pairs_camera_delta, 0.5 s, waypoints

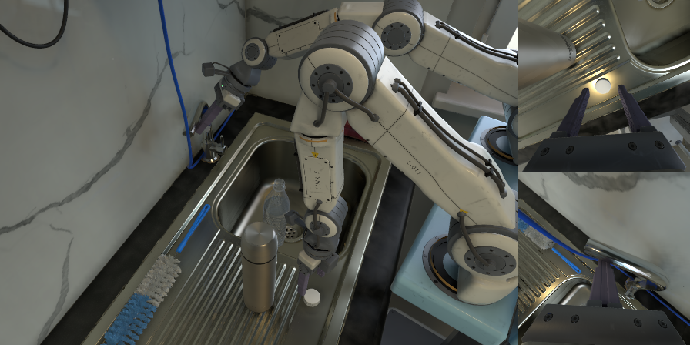R -150 -113 977, -63 63 45, -22 -70 68, 0. L 119 244 867, -1 69 72, 72 -50 49, 55. Camera 864, 0 -70 -72

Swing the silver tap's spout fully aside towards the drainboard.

R: position x=-18 y=-1 z=-4 rotation rx=+0.0 ry=-0.4 rz=+0.3 | L: position x=+2 y=+17 z=+10 rotation rx=+0.0 ry=-0.1 rz=+0.1
